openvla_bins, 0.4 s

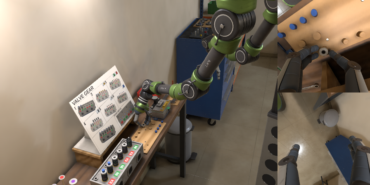R 507 -141 1996, -5 71 70, -69 -53 49, 126, tips 0 -75 146, 12 74 147, -12 74 147. L 27 185 1672, 10 86 51, -84 34 -42, 26, tips 0 22 146, 12 -22 147, -12 -21 147. Base. Camera 1867, -8 -86 -50

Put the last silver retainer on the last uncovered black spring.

128 128 128 128 128 128 255 128 128 128 128 128 128 128 128 128 128 129 129 128 128 128 50 128 126 128 128 130 128 128 130 128 128 128 128
